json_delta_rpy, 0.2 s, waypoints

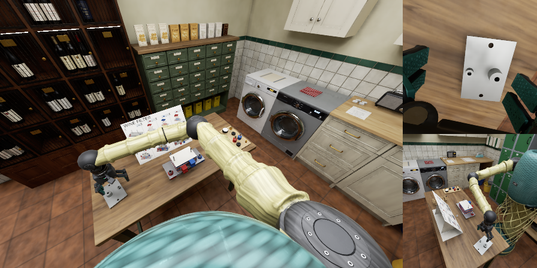R 612 277 97, -1 -1 -100, -25 97 -1, 112. Base. Camera 126 -31 812, 66 -27 -70, -38 -92 0

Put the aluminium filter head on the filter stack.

{"arm": {"position": {"x": 5.6, "y": 32.8, "z": -29.0}, "rotation": {"roll": 0.7, "pitch": -0.9, "yaw": 6.9}}}
